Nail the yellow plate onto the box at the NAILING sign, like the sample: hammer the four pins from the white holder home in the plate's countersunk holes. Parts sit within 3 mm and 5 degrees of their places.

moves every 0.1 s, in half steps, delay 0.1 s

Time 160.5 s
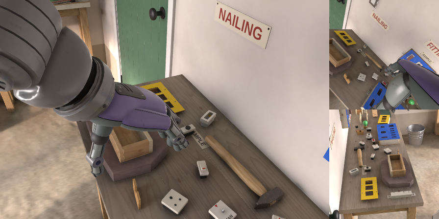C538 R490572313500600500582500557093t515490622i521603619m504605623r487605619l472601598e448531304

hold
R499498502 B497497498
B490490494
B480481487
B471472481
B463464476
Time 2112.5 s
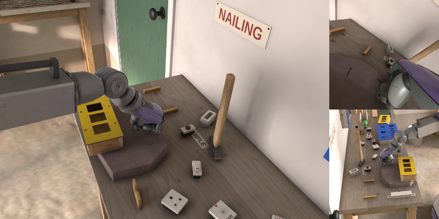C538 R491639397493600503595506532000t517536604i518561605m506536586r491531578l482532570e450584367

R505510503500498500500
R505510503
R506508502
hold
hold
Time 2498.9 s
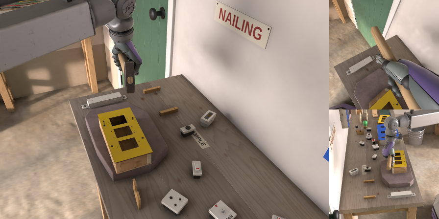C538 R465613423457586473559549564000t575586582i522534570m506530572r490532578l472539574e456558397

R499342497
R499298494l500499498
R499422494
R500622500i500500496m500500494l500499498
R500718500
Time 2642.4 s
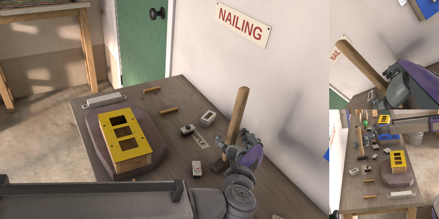C538 R548622374471520593595500530062t515509622i521586623m504586623r488587620l472588605e512611314

hold
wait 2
Rt500503500i500498500m500497500r500498500l500497501
Rt500504500i500496500m500495500r500496500l501496501
Rt500504500m500495500l501496501
Rt500503500i500497500m500495500r500496500l500496501
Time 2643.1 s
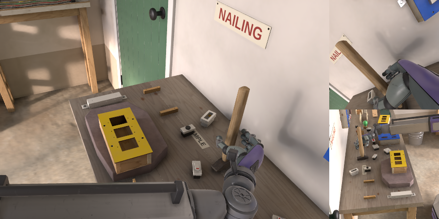C538 R548622373471520593595500530056t515512622i521583623m504583623r488585620l472585606e512611314

Ri500497500m500495500r500496500
Rt500502500i500497500m500495500r500496500
Rt500502500i500497500m500495500r500495500l500498501
Rt500503500i500497500m500495500r500495500l500498501
Rt500503500i500496500m500495500r500495500l500497501
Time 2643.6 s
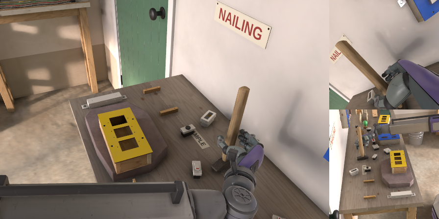C538 R548622373471520593595500530047t515515622i521579623m504575623r488578620l472581607e512611314

Rt500503500i500496500m500495500r500494500l501496501
Rt500503500i500494500m500495500r500494500l501495501
Rt499503500i500493500m500495500r500494500l500495501
Rt499504500i500493500m500495500r500494500l500495500
Rt500505500i500493500m499500500r499494500l500495500
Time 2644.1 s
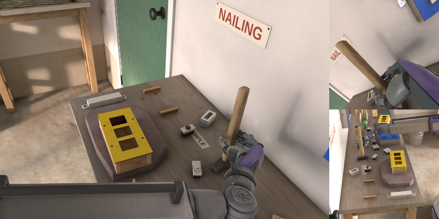C538 R548622373471520593595500530035t515520622i521571623m504568623r488570620l472574608e512611314

R497498498t500505500i500493500m500501500r499494500l500496500
Rt500505500i500493499r500494500l500494500
Rt500505500i500498500r500494500l500494500
R498498499t500507498i500496499m500498499r500498499l500493500
Rt502519494i500489498m500494498r500495499
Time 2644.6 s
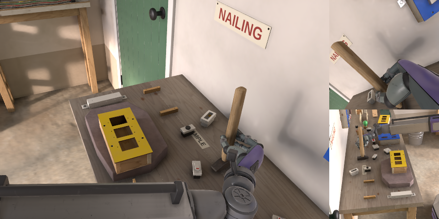C538 R548622373471520593595499530028t515524623i521565623m504569623r487563620l472566608e512611313

Rt503530488i499482495m500491497r501493498
Rt503531487i499479494m500492498r501494498
Rt503531487i499477493m500491497r501494498l500499500
Rl500498500
Rr500497499
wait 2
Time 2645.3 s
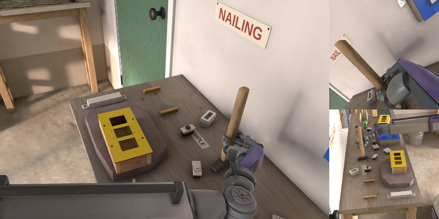C538 R548622373471520593595500530023t515527622i522564623m504565622r487560619l472560608e512611313

hold
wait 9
R502488494497500498500
R508478488493502493500
R519474472483506486500
R527480458475510484500
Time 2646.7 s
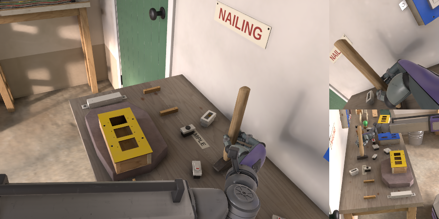C538 R549620372472525593596498529023t515527622i522564623m504565622r487560619l472560608e512609313

R530486455470510480500
R528492461468510479500
R523498472467506478500
R519504479467506481500m501490497r501499500
R516506487467504481500
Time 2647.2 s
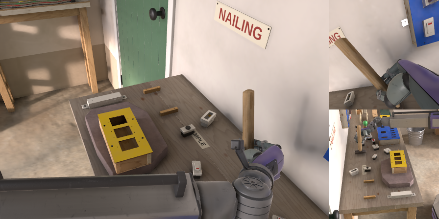C538 R557620363485552584596489524023t514527622i522564623m504566622r487558619l472560608e513599309

R514508490467504481500t505530487m501490496r500498499
R509514497467502481500
R502522504465500480500i498477493m500493497
R498530511465500480500t501529487i497475492m500497499
R496538514464500481500t498528488i497473491
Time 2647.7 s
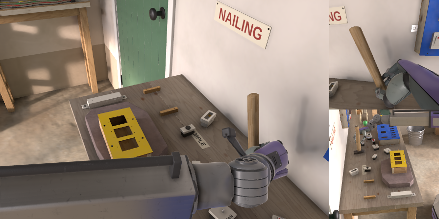C538 R560623361497575566594480526019t521529621i523566623m504561621r488556618l472560608e512593313

R493544517464500481500
R491546521463498480500t495527489
R492546519463498480500
R492548519464498481500t498529487i491478494m500497499
R492546519466498482500
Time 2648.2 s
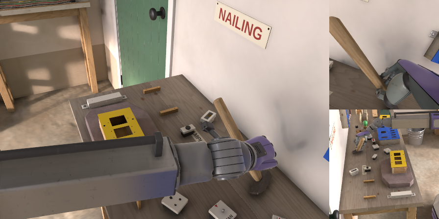C538 R558632365511590541590474534020t515529621i529564623m504563621r488556618l472560608e506593324

R488540518467498481500t509530486i493483495m500492498
R490540515464500481500t512532485
R491540513466500482500
R492530512474500485500t501514494i499485494m501493499l500497500
R493522507479500488500t500513495l500494499
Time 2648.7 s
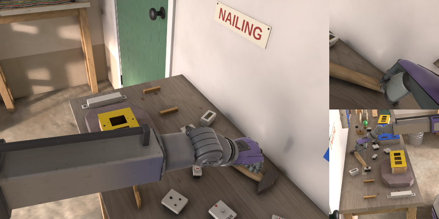C538 R557642368526595514585470543000t519548614i521556621m504556619r488556618l472560608e498599336

R495512504t497490508i499500500m500505504r500501502l500498500
Rt498493507i498498500m499504504r500499502l501497500
Rt499495505m499501503
R498498499t500498502i499503501m500500501r500500501l501500500
R498492499t500494500i500507502m500504500r500505500l501504500
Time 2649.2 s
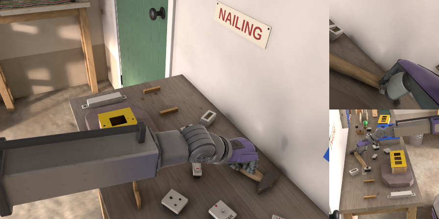C538 R556644368530595508584470545000t515541622i521553621m504556623r488556620l473555607e496601340

R499484497t500490500i500510502m500507499r500509500l500508501
R501478498498494503500t500488500i500511502m500512500l499511501
R504476501495488511500t500488500i500512501m500512500r500510500l500510500
R507478504492480519500t500488500i500513500m500511500r500511500l500510500
R508480505492476523500t500488500i500513500m500510500r500512500l500512499
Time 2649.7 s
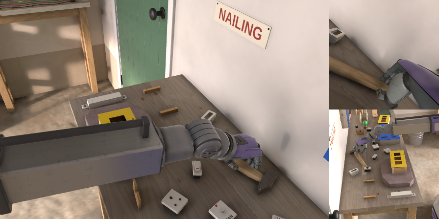C538 R557640369524597507583476550027t515527622i521569624m504569623r487567620l473567608e498598340

R508484505489472524500t500489500i500511499m500510500r500510500l500514498
R510484507488472526500t500492500i500506499r500508500
R508486505490476522500l500506499
R507488504492480519500
R502490501497488512500
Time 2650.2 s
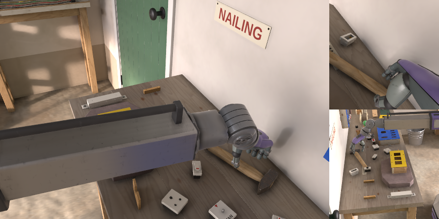C538 R558637370504600501573497568052t515514622i521581623m504581623r487581620l473582606e514588340

hold
hold
hold
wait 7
R499508502
R499520504500498500500
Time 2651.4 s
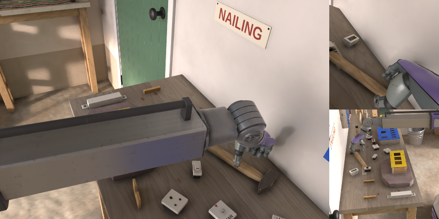C538 R558636371500600500570500571052t515514622i521581623m504581623r487581620l473583606e517586340

R501532506
R501534506500496500500
R499532504
R499528502
R498522499
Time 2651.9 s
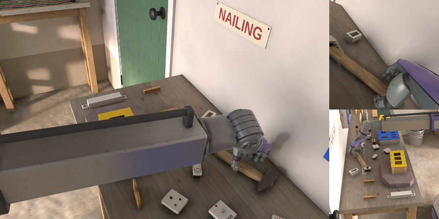C538 R559644372499600500569500572052t515514622i521581623m504581623r487581620l473583606e518593342

R498516499
R498508499
R498502499
hold
hold
Rt500504500i500496500m500497500r500496500l500497501
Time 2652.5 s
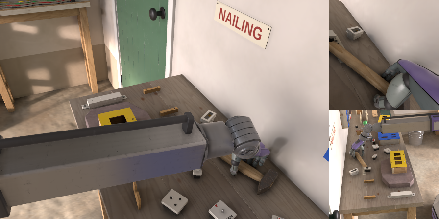C538 R559648372500600500569500572052t515514622i521581623m504581623r487581620l473583606e518596342

Rt500506500i500494500m500495500r500495500l500495501
Rt500505500m500495500r500495500
Ri500495500m500495500r500494500l500496501
Ri500496500m500495500r500494500l500496501
Rt500501500i500496500m500495500r500494499l500495501
Rt500503500i500496500m500495500r500493500l500495500
